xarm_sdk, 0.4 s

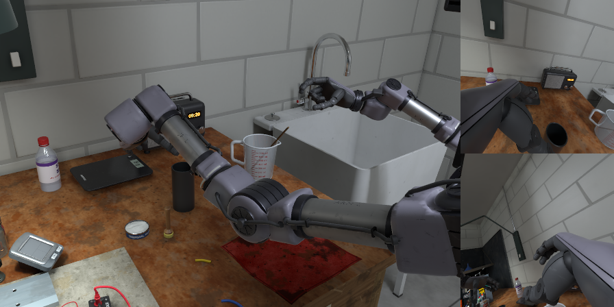R 594 -333 273, 35 91 -22, 80 -16 58, 52, tips 15 13 125, 24 80 126, 5 80 125, -11 40 66, -27 38 59. L 759 103 214, -6 -71 -71, -100 8 0, 96, tips 15 12 123, 26 -104 125, 5 -106 126, -16 -106 122, -40 -102 103. Base. Camera 3 739 659, 58 -69 -43, -76 -65 3
right.set_servo_cartesian([594.2, -333.2, 273.2, 110.8, -51.6, 142.6])
right.set_gripper_position(461)
right.move_thumb(15.1, 13.4, 124.7)
right.move_index(23.5, 80.5, 125.7)
right.move_middle(5.0, 80.5, 125.2)
right.move_ring(-11.3, 40.1, 66.1)
right.move_little(-27.1, 37.7, 59.2)
left.set_servo_cartesian([758.7, 103.0, 214.4, 179.6, -45.1, -94.3])
left.set_gripper_position(850)
left.move_thumb(15.0, 12.4, 122.9)
left.move_index(25.7, -103.6, 125.1)
left.move_middle(5.0, -106.0, 125.5)
left.move_ring(-16.1, -106.3, 121.9)
left.move_little(-39.8, -102.2, 103.0)
base.move(0.0, 0.0, 0.0)

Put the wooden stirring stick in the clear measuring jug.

right.set_servo_cartesian([594.4, -332.7, 273.1, 110.6, -51.6, 142.9])
right.set_gripper_position(464)
right.move_thumb(15.2, 13.1, 124.7)
right.move_index(23.8, 80.7, 125.7)
right.move_middle(5.0, 80.6, 125.2)
right.move_ring(-11.6, 40.6, 65.6)
right.move_little(-27.1, 37.7, 59.1)
left.set_servo_cartesian([759.1, 107.1, 223.4, 179.6, -45.1, -94.4])
left.move_thumb(15.1, 12.7, 123.6)
left.move_index(26.2, -105.7, 124.8)
left.move_middle(5.0, -105.7, 125.5)
left.move_ring(-16.4, -106.2, 122.0)
left.move_little(-39.3, -102.6, 103.4)
base.move(0.1, 0.0, 0.0)
